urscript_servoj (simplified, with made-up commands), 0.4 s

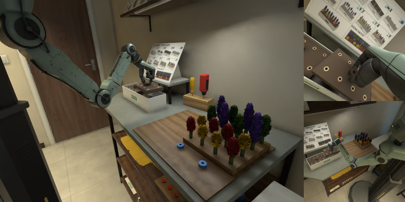R joints 19 32 103 -15 -100 17, 674 -236 171, 0 -1 -100, 74 -68 0, 12, tips 20 33 149, 21 74 150, 8 54 76, -13 52 68. Torso joints 613. Base. Camera -368 -574 446, 89 27 -35, 27 -96 -8
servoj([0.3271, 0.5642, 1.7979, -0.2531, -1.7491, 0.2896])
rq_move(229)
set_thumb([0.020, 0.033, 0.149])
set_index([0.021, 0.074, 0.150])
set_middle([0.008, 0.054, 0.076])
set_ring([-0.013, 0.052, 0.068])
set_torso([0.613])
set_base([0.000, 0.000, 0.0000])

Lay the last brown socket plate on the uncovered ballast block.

servoj([0.3427, 0.5574, 1.7982, -0.2074, -1.7301, 0.2374])
rq_move(255)
set_thumb([0.020, 0.048, 0.145])
set_index([0.023, 0.059, 0.146])
set_ring([-0.013, 0.052, 0.067])
set_base([0.000, 0.000, 0.0001])
